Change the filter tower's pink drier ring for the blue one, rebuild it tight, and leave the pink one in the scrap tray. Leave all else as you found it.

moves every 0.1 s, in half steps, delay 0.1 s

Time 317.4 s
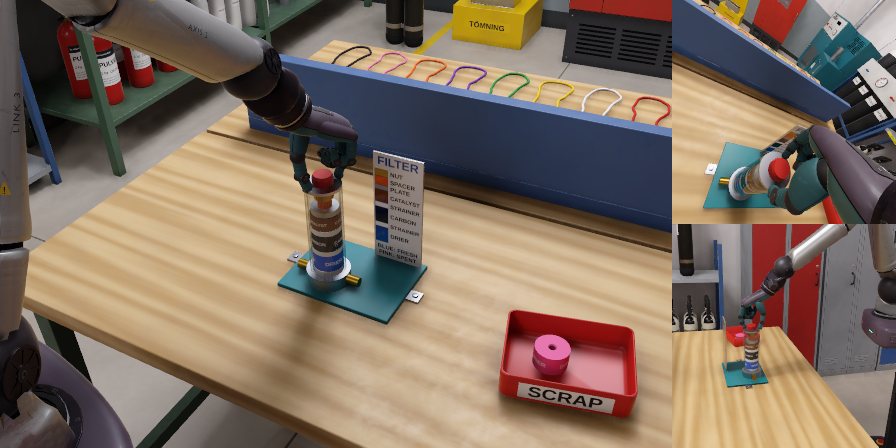C536 R487640476499600499570501572027t515518624i515575625m507543574r490540566l479539559e432533397

R502496504501410498500e638514421
R500496503503410500500
R499496504502402501500e641544428
R498496503502382501500i500500501
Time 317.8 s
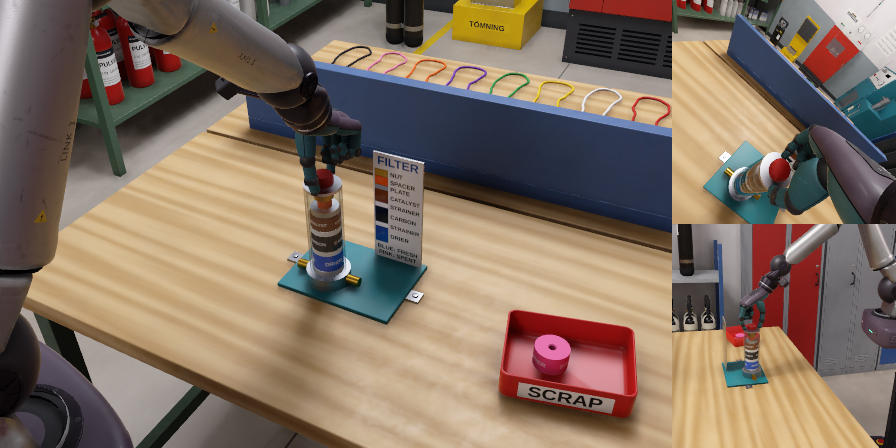C536 R487640476500600499529501596026t515518624i515575625m507543574r490540566l479539559e453536385

R499496504502364501500
R500496503503350502500
R502496501503344502500
R500496500502342501500
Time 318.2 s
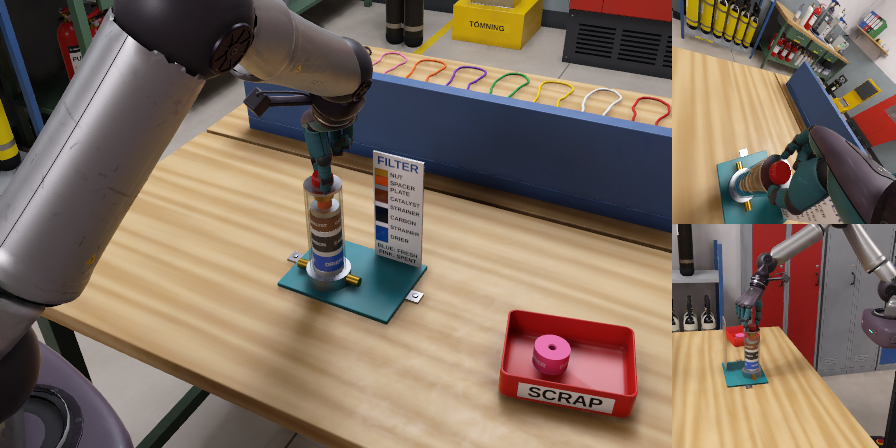C536 R486639477501600499460501592026t515518624i515575626m507543574r490540566l479539559e476551380

R498500499502342501500i500500499
R497502498499342502500
R497504498497360500500t500509500i500488499
R497504498497404500500t500512500i500489500
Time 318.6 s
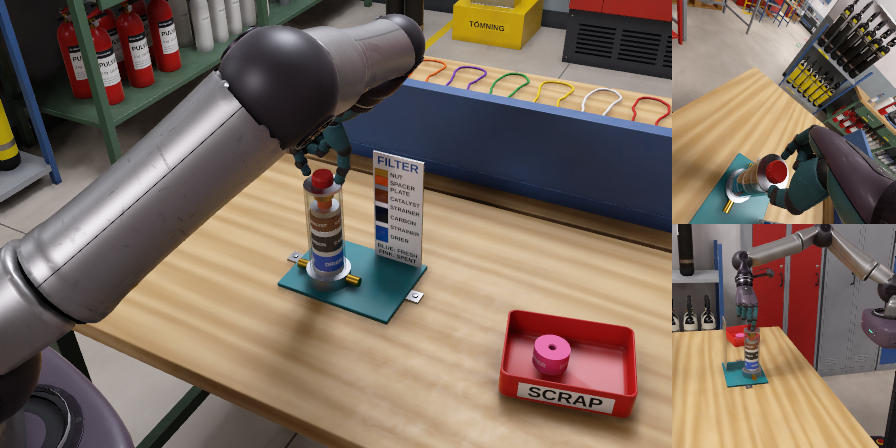C536 R487639477501600502405500531026t515518624i515574625m507543574r490540566l479539559e483569394

Rt500511500i500489500
R497502498496482499500t500500499i500498500
R497502498496514499500t500507498i502491497m500500499r500500499l500500499
R498502499498562499500t501515496i503484495m500500497r500500497l501500497
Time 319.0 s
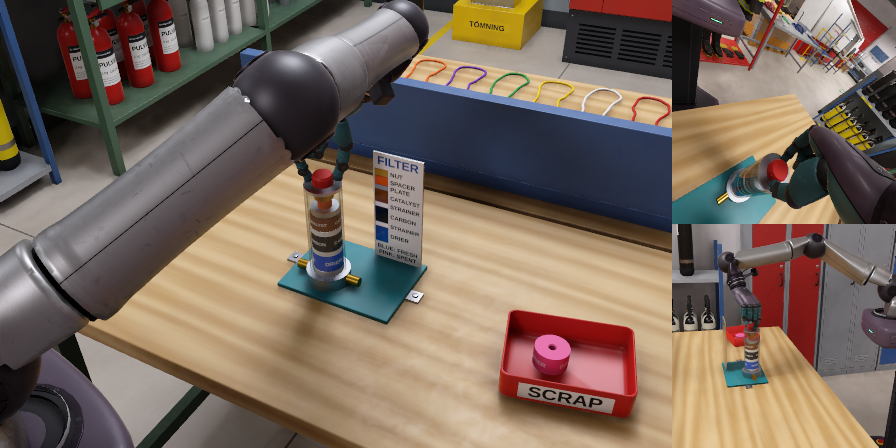C536 R486639477500600501400500501016t515525624i515567626m507543574r490540566l479539559e482573400

R500500500500606500500t501519495i503481494
R501498498500636500500t502518495m500500497r500500497l501501497
R501498498500652500500t503519495i503481494m500500497r500500497
R500498497500658500500m500500497l500500498
